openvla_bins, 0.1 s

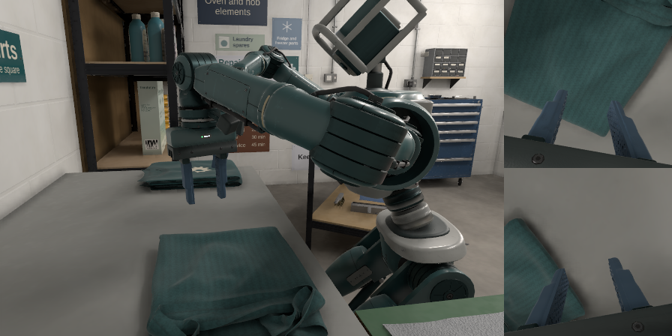R -81 -12 854, -16 99 6, 16 -4 99, 47. L -82 46 613, 4 97 26, -90 15 -41, 47. Base. Camera 1153, 0 -97 -24

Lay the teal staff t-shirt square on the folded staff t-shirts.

132 128 129 129 126 128 109 126 128 127 129 138 130 108 128 128 128
